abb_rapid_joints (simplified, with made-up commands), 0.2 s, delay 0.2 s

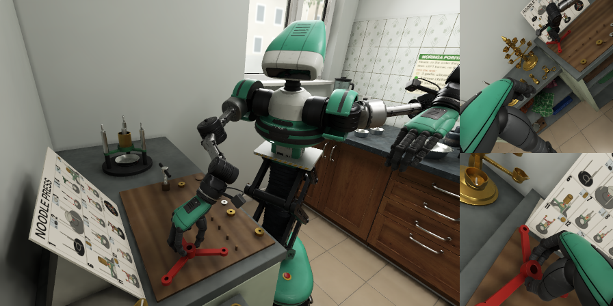R joints 79 0 -71 53 28 -81 73, 670 7 67, 0 0 -100, 92 -39 0, 26, tips 15 26 124, 24 66 126, 7 67 125, -10 40 58, -21 39 53. L joints 79 123 -47 121 128 -72 -25, 323 412 321, 1 0 -100, -87 50 -1, 96, tips 15 12 123, 21 -106 124, 4 -106 125, -13 -107 122, -28 -104 102. Torso joints 230. Base. Camera 1003 339 539, -77 -51 -39, -57 82 5
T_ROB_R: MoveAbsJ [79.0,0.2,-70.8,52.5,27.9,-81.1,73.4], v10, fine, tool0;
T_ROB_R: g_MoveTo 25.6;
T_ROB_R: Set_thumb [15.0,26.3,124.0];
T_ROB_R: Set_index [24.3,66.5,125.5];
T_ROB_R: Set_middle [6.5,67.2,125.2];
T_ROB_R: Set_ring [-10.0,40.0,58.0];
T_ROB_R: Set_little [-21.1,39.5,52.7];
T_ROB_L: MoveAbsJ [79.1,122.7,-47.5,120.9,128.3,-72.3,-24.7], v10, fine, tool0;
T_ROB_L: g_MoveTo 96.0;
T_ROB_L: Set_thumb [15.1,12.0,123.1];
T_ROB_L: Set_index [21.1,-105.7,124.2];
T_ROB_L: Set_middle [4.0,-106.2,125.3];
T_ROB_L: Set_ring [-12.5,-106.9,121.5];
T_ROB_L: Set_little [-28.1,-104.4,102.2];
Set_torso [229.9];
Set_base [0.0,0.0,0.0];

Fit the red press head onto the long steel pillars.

T_ROB_R: MoveAbsJ [79.7,16.5,-67.0,75.9,31.8,-92.1,73.2], v500, fine, tool0;
T_ROB_R: g_MoveTo 11.0;
T_ROB_R: Set_thumb [16.3,44.5,118.9];
T_ROB_R: Set_index [22.8,57.3,123.1];
T_ROB_R: Set_middle [6.1,57.7,121.7];
T_ROB_R: Set_ring [-10.4,40.2,57.3];
T_ROB_R: Set_little [-21.2,40.5,51.7];
T_ROB_L: MoveAbsJ [79.2,122.9,-47.6,121.0,128.3,-72.3,-24.8], v10, fine, tool0;
Set_base [-0.1,0.0,0.0];
